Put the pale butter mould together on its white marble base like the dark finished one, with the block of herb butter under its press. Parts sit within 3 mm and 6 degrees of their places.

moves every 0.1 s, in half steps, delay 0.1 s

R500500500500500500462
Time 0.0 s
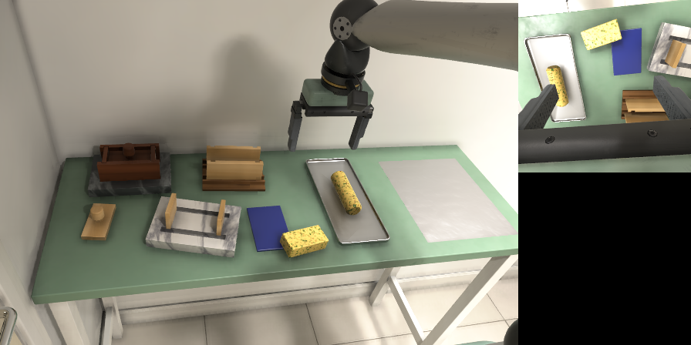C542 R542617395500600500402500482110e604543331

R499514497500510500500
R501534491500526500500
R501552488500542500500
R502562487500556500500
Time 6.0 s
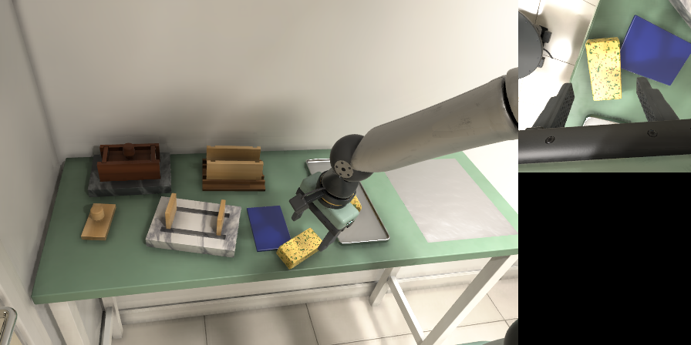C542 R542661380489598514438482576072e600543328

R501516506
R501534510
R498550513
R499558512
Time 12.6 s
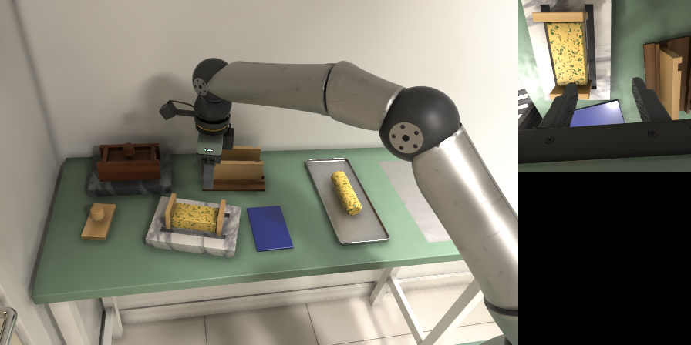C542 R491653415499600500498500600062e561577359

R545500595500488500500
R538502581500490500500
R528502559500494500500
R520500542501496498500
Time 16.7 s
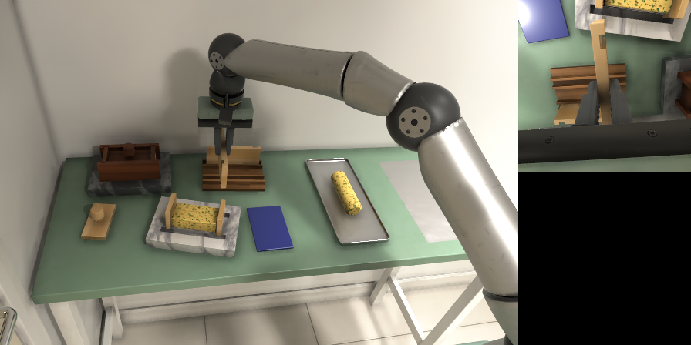C542 R494647422500600500402500481011e567580369

R482500469500432500500e503500502
R481500468500432500500e505500503
R482500469500432500500
R481502471500432500500
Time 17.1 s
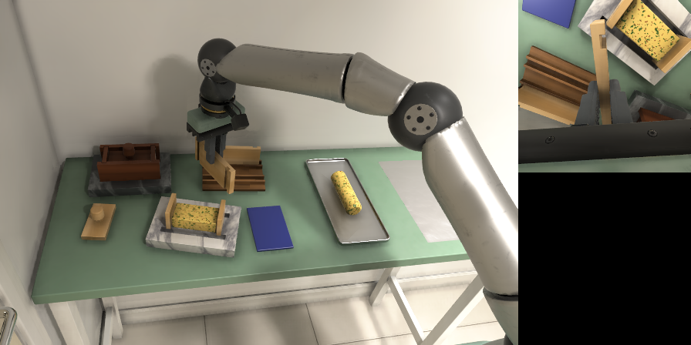C542 R490647415500600500425500434011e568579369

R481502471499432502500
R482504469499432502500
R485504473500442500500
R486504478500454500500
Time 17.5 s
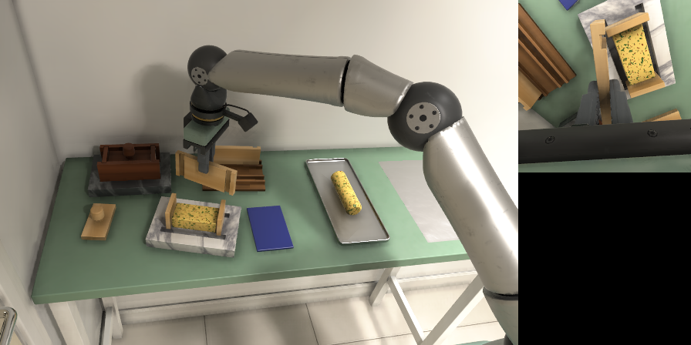C542 R486648408499600500468500405011e567579369

R487508479500466500500
R489510483500476500500
R494506491500488500500
hold
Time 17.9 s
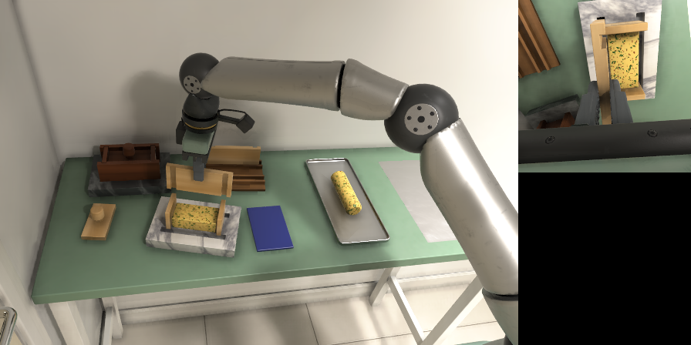C542 R484650404500600500491500400011e566580368

hold
R500508500
R502518501
R502522501
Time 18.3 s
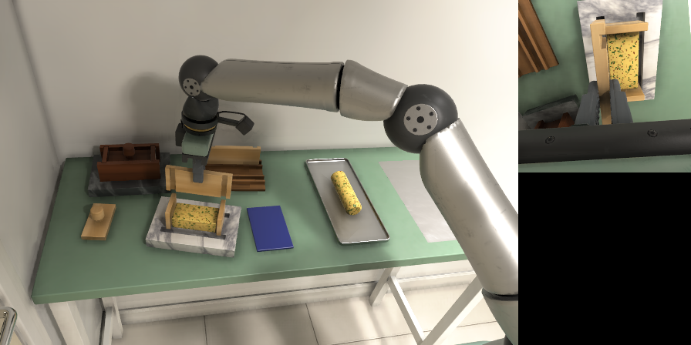C542 R484651404500600500492500400011e566580368

R500526500502498501500
R500536500
R500544500500500500500
R500544500
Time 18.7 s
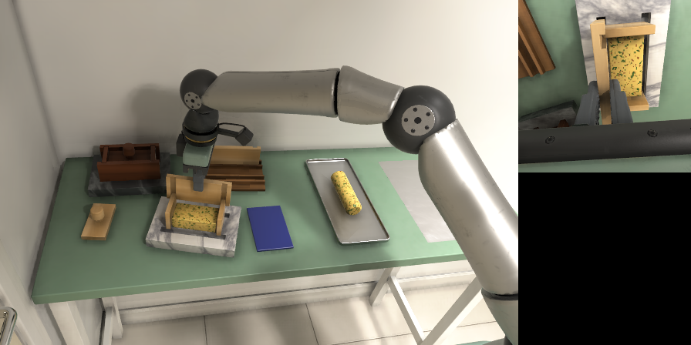C542 R484658404499600500493500400011e566581369

R498540499
R501532498
R500524500
R500518500
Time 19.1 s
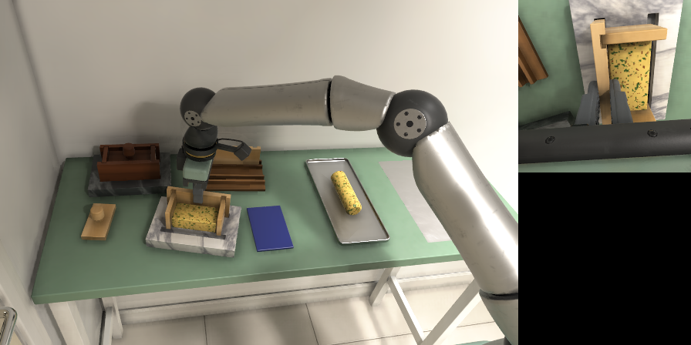C542 R484666404499600500492500400011e565584371

R500514500
R500506500
hold
hold
R500502500500500500521
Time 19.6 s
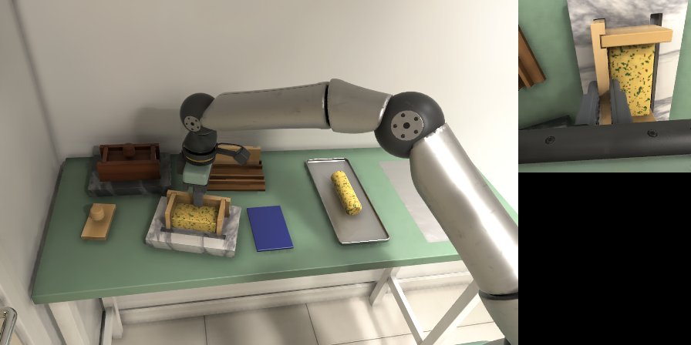C542 R484669404500600500492500400011e565585371

hold
hold
hold
R500484500
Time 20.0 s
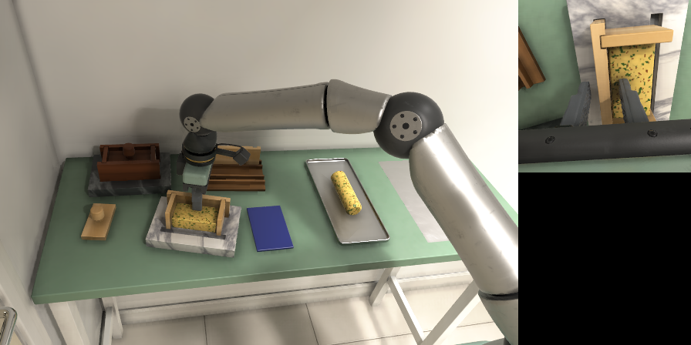C542 R484669404500600500492500400032e564585371

R500458500
R507440514501498503500
R521436541500494507500
R532448567501492513500e548488525
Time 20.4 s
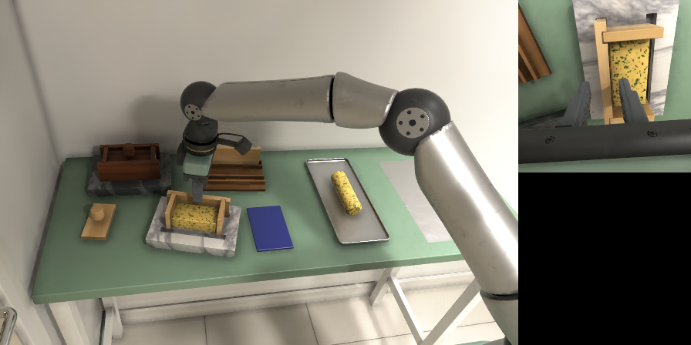C542 R484661405499600500493500400032e566582370

R539470582500492514500
R545490591499490516500
R546498593501490517500
R546500593501490517500
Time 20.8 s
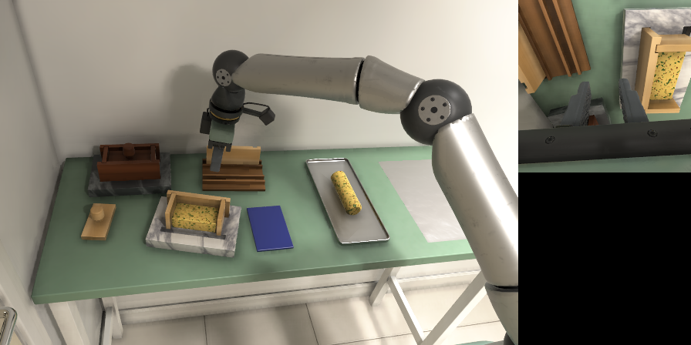C542 R492653422488599500500500400032e577582377

R545500591500490514500
R543500584498492513500
R534500571499492512500
R527500554501494510500
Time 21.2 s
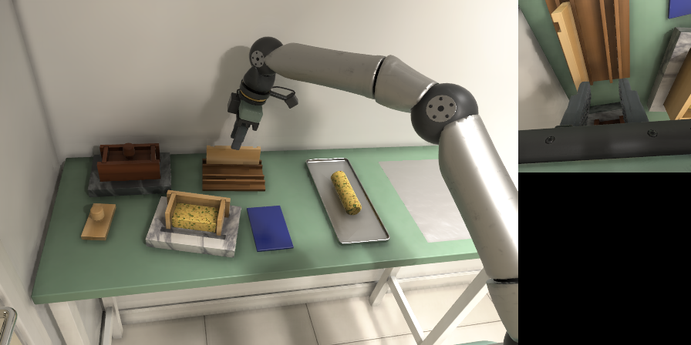C542 R502653442477597498507499400032e585588386

R520500538
R513500523
R503500509500500500500
hold
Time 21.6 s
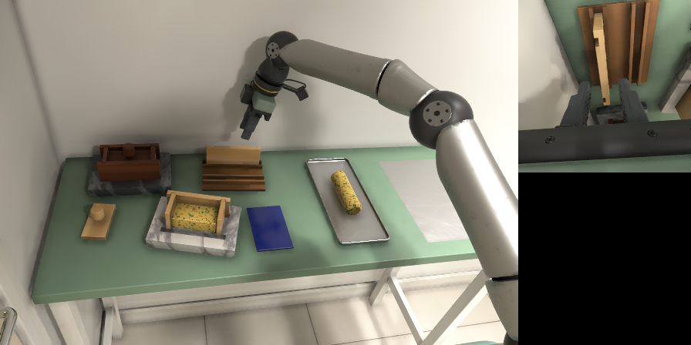C542 R507653452472596497510500400032e587593389

R500500500
hold
R496508499500500500497
R487522498
R479540498
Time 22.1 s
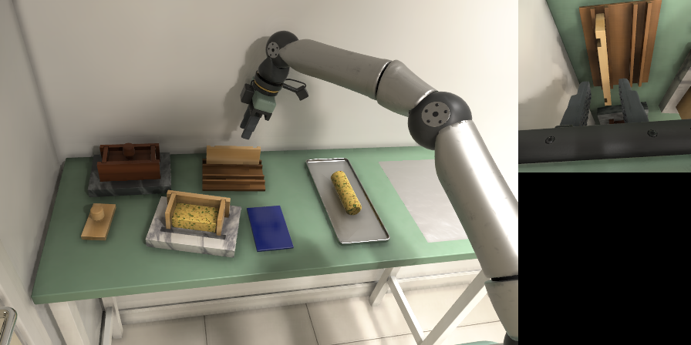C542 R507654452472596497510500401029e586593389

R477554499
R479554498
R487542498
R491528499
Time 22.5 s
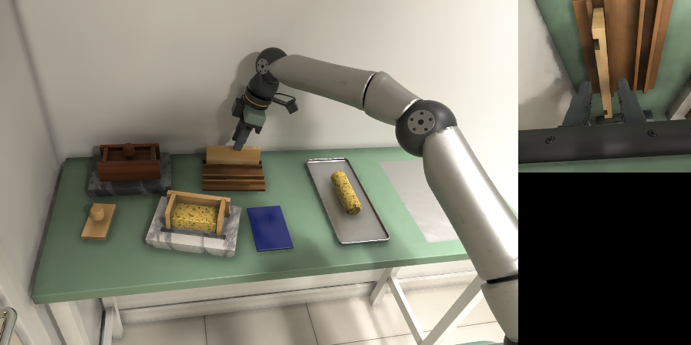C542 R502664451472596497510500401029e583599390

R494520498
R496510499
hold
R500502500
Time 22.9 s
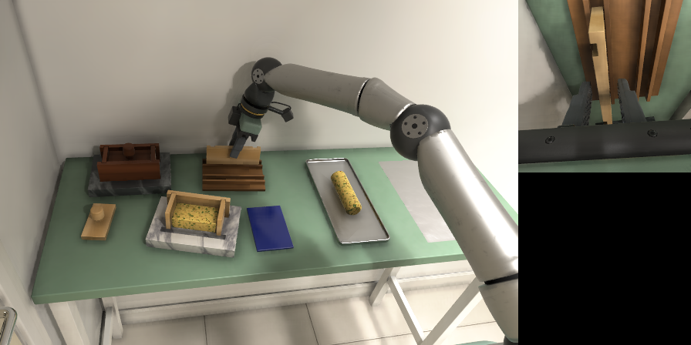C542 R501669451472596497510500401029e582601391

hold
hold
R500498500500500500471
hold
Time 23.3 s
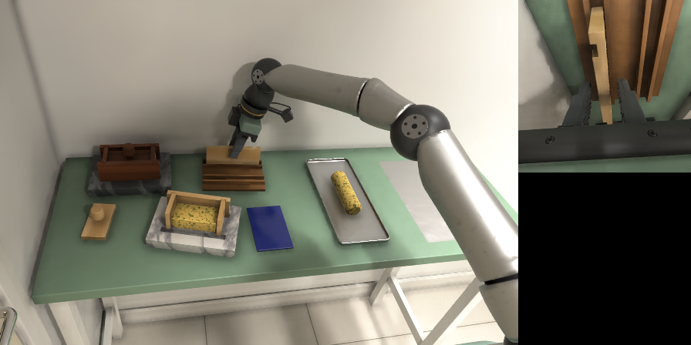C542 R501669451472596497510500401029e582601391

hold
hold
R500484500
R500456500
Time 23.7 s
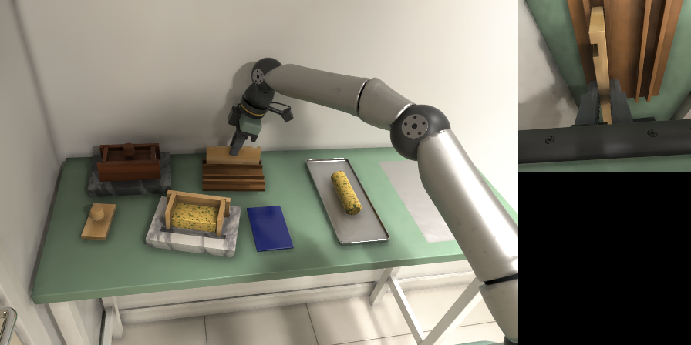C542 R501669451472596497510500401011e582601391

R504430486
R513416463500504500500e535432480
R511420437500508500500
R495440415500508500500
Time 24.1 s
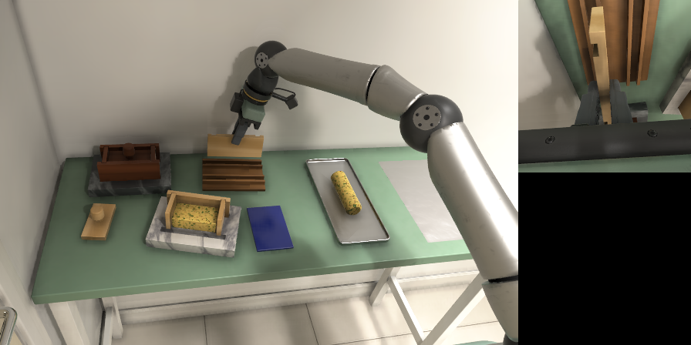C542 R502655447472596498509500400011e585592388

R475464401498508499500
R464484396498508499500
R456496396500508500500
R455498398500508500500
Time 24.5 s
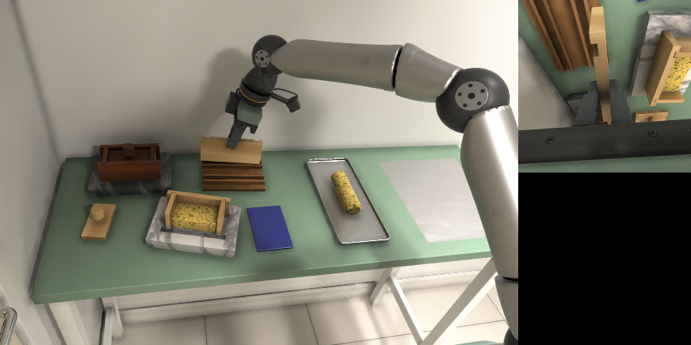C542 R498646426472596500502500400011e589576378

R456498396499508502500
R455500398499508502500
R460502406498506499500
R465504419498506499500e480486472
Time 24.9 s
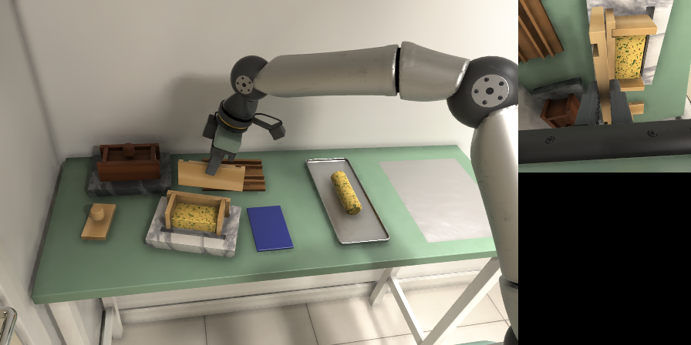C542 R488646403472596501495500400011e585567368

R475508440500504500500e486492481
R483510460
R490510476
hold
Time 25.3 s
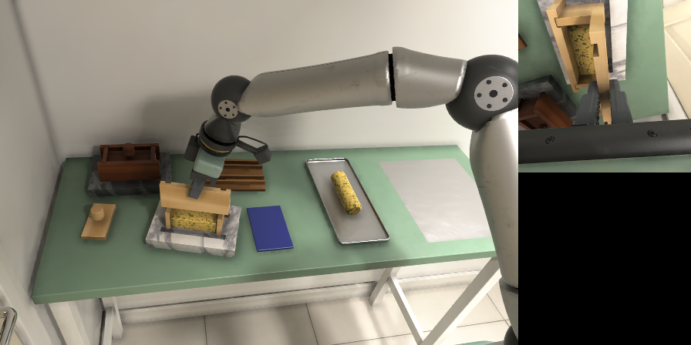C542 R482648389472596502493500400011e581565363

hold
hold
R500508500
R500518500
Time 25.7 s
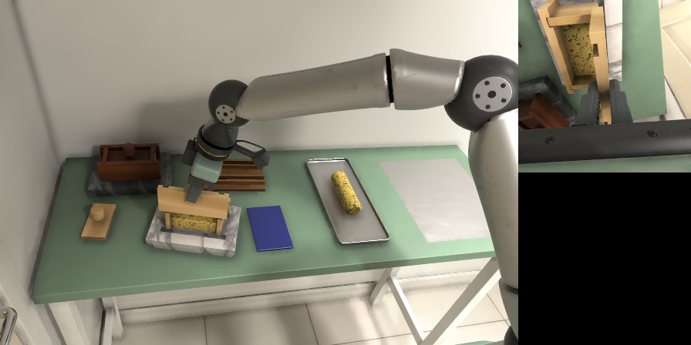C542 R482649388472596502493500400011e581565363

R500524500
R501526498
R500534500
R499544502
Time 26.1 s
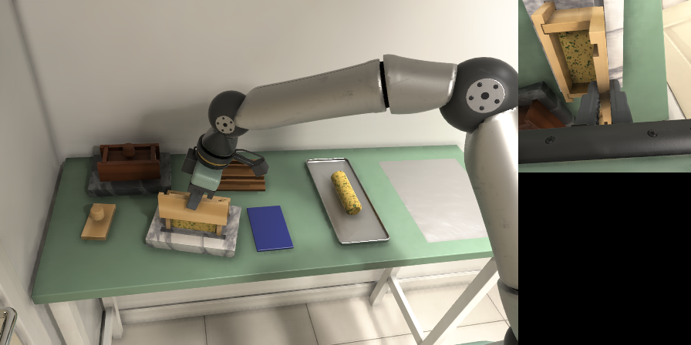C542 R482655388472596502493500400011e580566364

R499544502499502502500
R500540500
R500532500500500500500
R500524500
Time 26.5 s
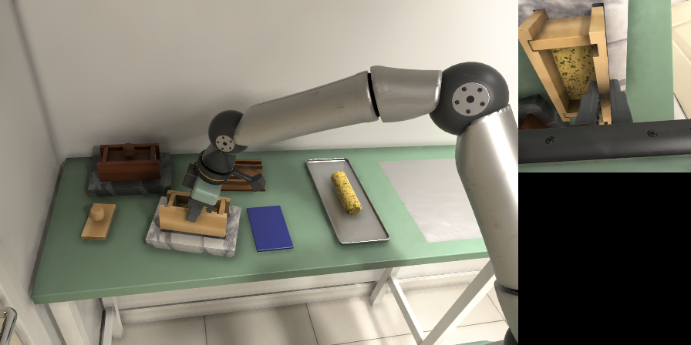C542 R482664388472596502492499400011e578569366

R500518500
R501514498
hold
R500502500
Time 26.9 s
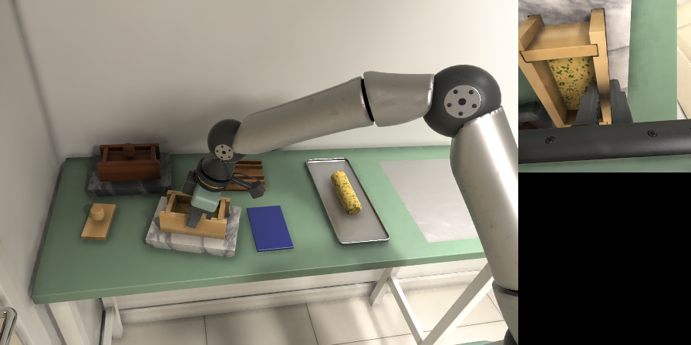C542 R482668388472596502492500400011e576571367

hold
hold
R500502500500500500521
hold
hold
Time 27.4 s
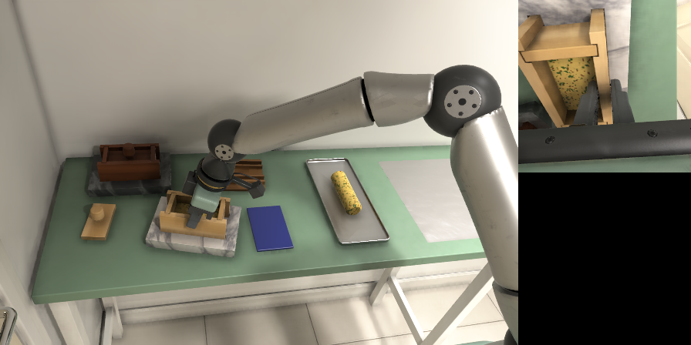C542 R482668388472596502492499400028e576571367

hold
R500484500
R500460500
R480444501501506506500
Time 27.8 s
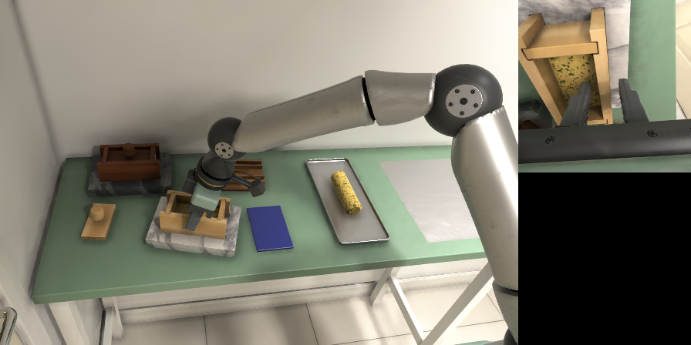C542 R482666388472596502492499400032e577570367

R442446504503516514500
R410462505504524519500
R397480506504528522500
R393496508506530523500
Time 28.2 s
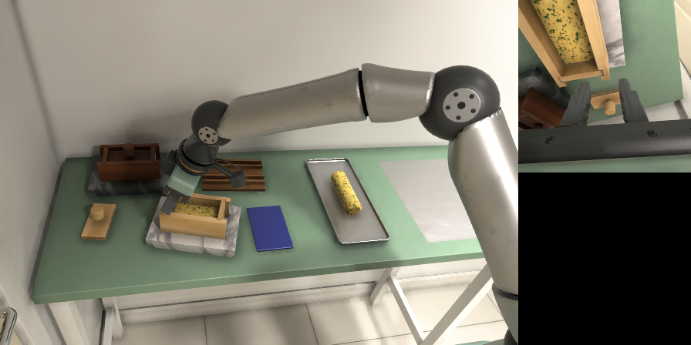C542 R464655389460591509476500403032e570571361

R392506510509530523500
R403514508510526521500
R421522507509522518500
R445526507507518514500
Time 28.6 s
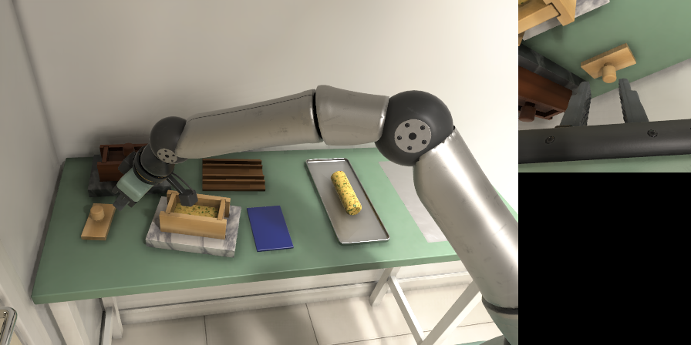C542 R445657390451584522459500409032e558576356

R466528504503510509500
R483520503502504504500
R493510503502502501500
R498502499
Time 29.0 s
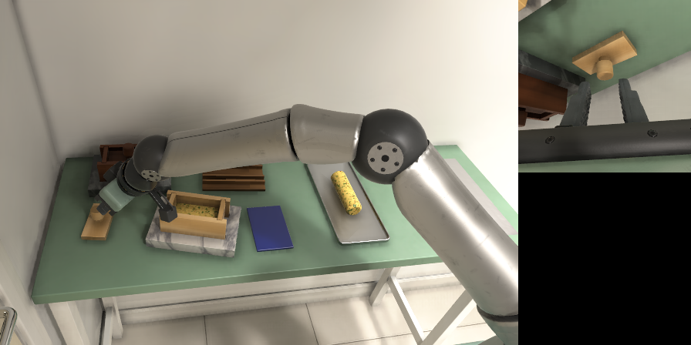C542 R438662391448581527453500412032e550582352

hold
hold
R488512507500500500514
R476524515
R468538519
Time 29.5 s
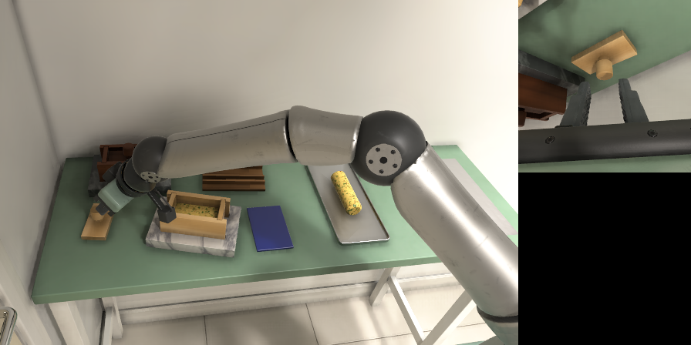C542 R438663391448581528453500412044e549583352

R466544518
R471542514
R478532512
R487518508
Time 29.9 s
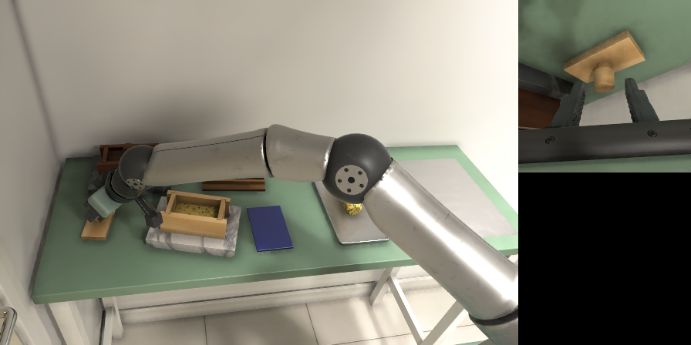C542 R430672395448581527453500412046e543595354

R492512504
hold
hold
R500500500
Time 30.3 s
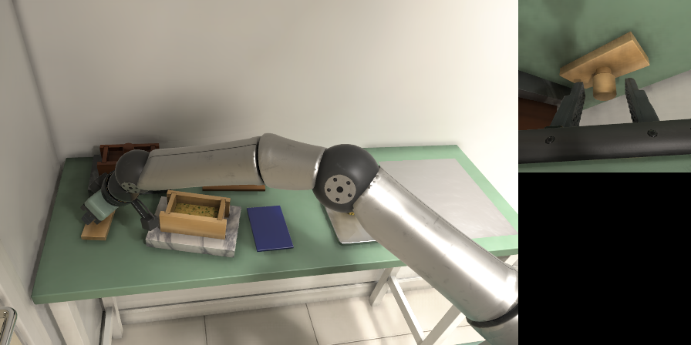C542 R428675396448581527453500412046e541599355

hold
R500500500500500500478
hold
hold
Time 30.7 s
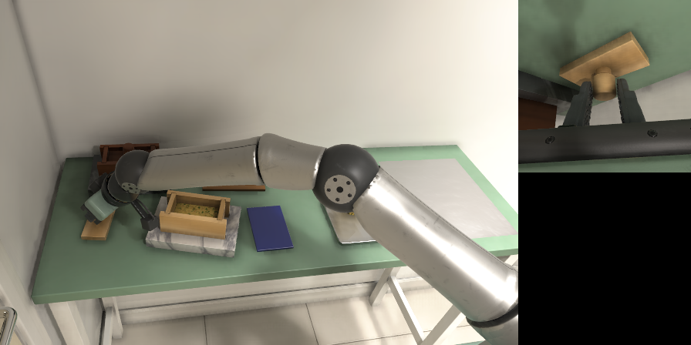C542 R428675396448581528453500412025e541599355

R500500500500500500497
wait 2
R500496500500500500496
R502472497500496500508
R509446494500490500500e526470515
R526432486500470500500
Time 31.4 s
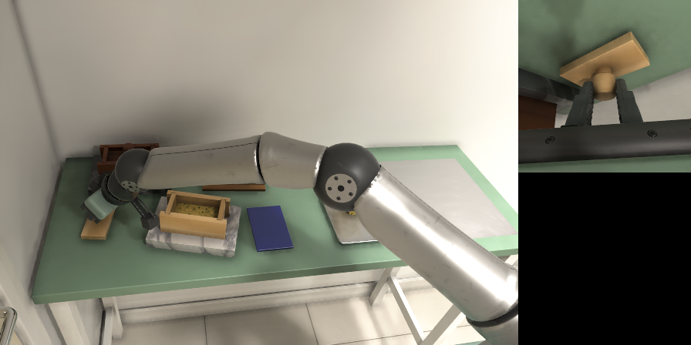C542 R428673396448581527454500411024e542598355

R542430480500448500500
R556432477500436500500
R564442480498434499500
R574456490498436499500
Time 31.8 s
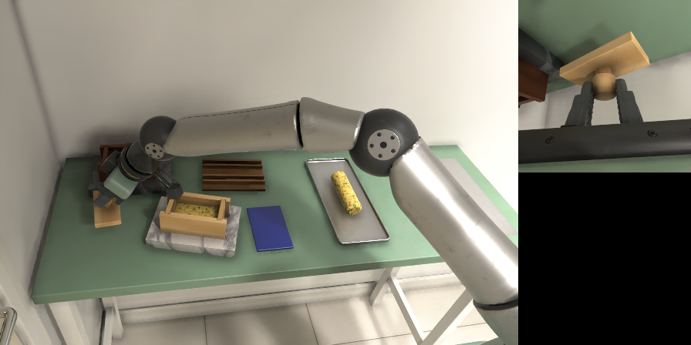C542 R437658392442581509486501401025e557588366

R583470498499436502500
R589484504499434502500
R591494508498434499500
R593500509498434499500
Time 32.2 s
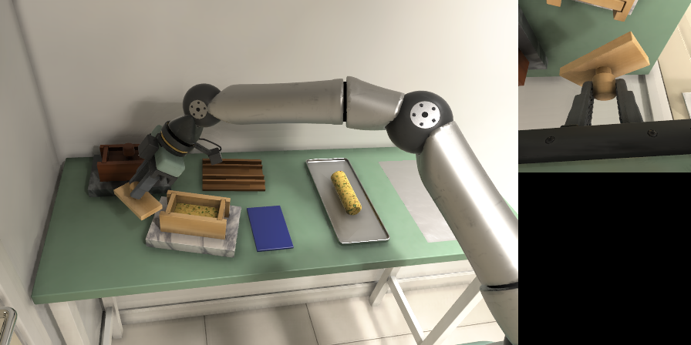C542 R455650391444581481534501406025e575590381

R592502511498436499500
R580506510498444499500
R565510510498456499500e520534523
R550512507498470499500
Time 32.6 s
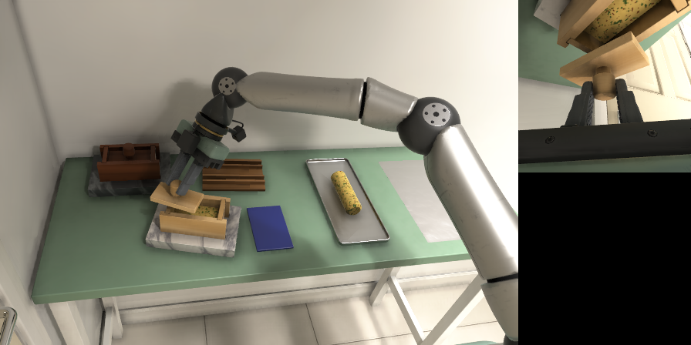C542 R476650394461581456576500434025e585599391

R536514507500482500500
R516508501
R506504499
hold
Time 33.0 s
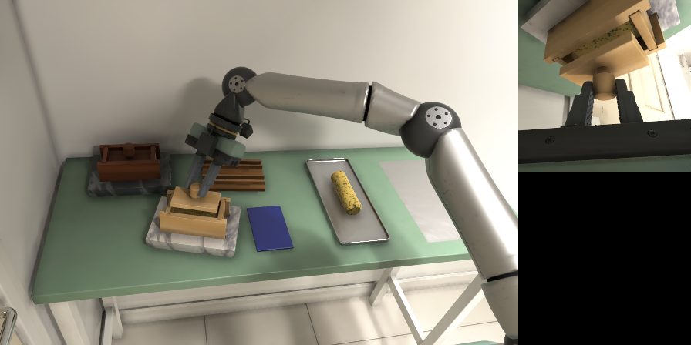C542 R482652395467581452582501443025e587600393

R500500500
R500500500
R500508500
R500516500
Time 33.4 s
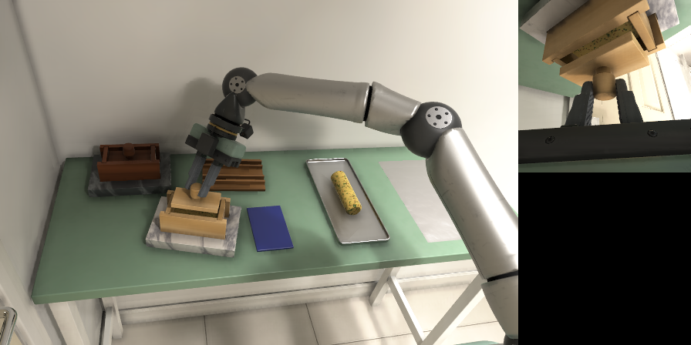C542 R482653395467581452582500443025e587600393

R500518500
R500514500
R500508500
R500506500
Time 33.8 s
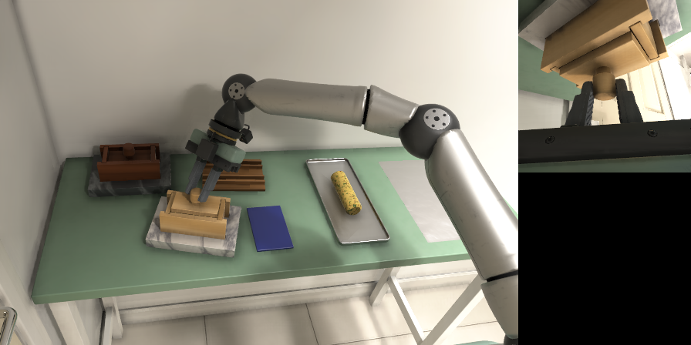C542 R482656395467581452582500443025e587602393

R500506500
R502506501
R502506501
R500506500
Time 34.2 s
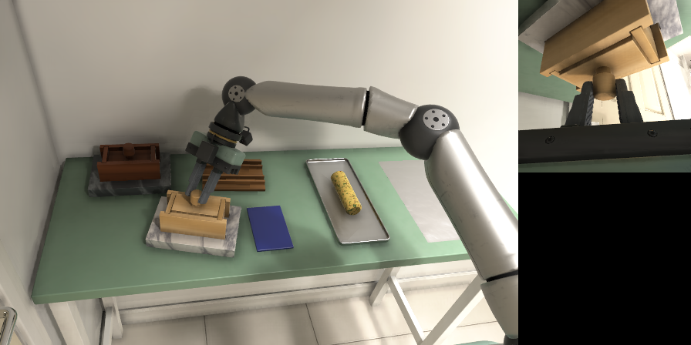C542 R483658395467581452582500443025e587602393

R500510500
R500512500
R500514500
R500512500
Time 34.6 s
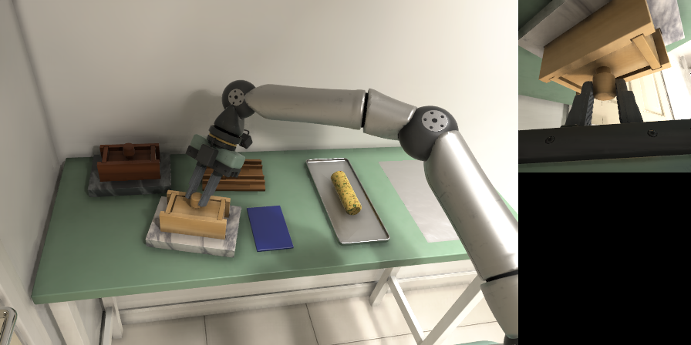C542 R483660395467581452582500443025e587603394

R500508500
hold
hold
R500500500500500500521
hold
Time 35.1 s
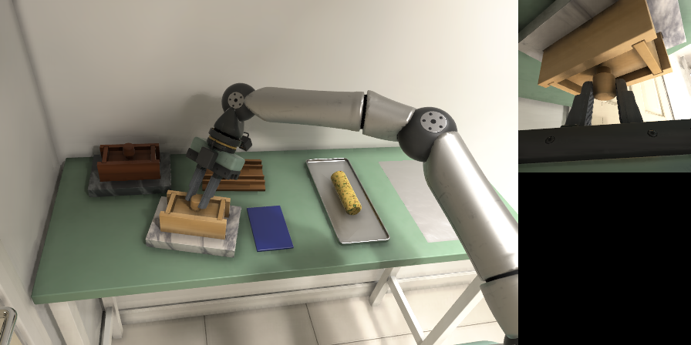C542 R483661395467581452582500443025e587604394

hold
hold
R504490505
R511472517
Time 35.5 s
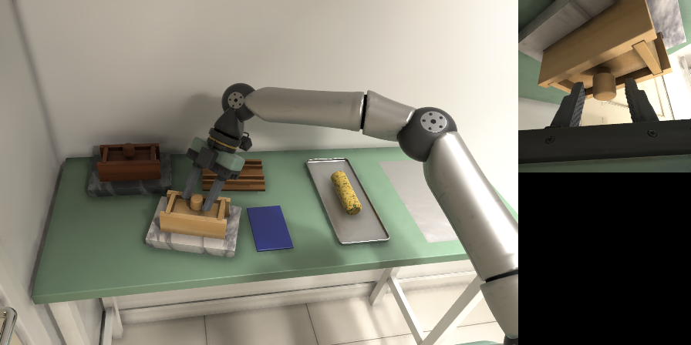C542 R483661395467581452582500443046e587604394

R519452529
R527436539
R530430542
R528436538
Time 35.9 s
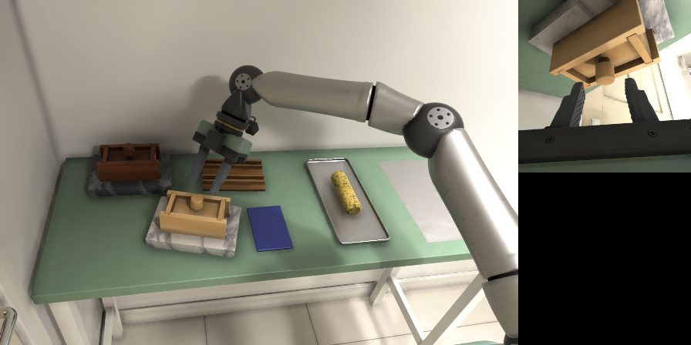C542 R486651401467581452582500443046e589600393

R522450529
R514466519
R507482512
R502492504
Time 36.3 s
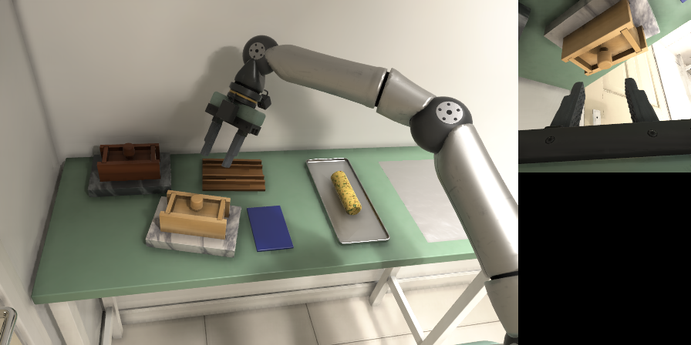C542 R491640408467581452582500443046e590597392

hold
hold
hold
hold
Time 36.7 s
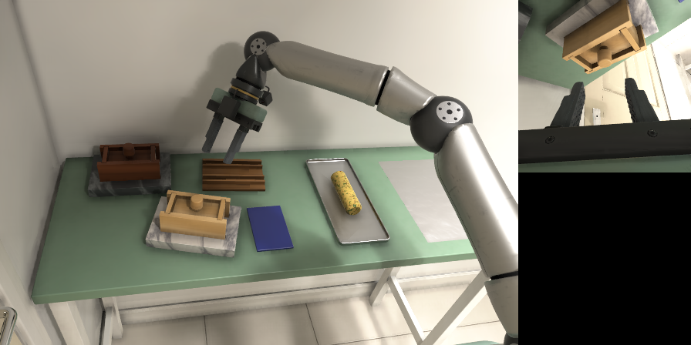C542 R492639408467581452582500443046e590597392

hold
hold
hold
hold
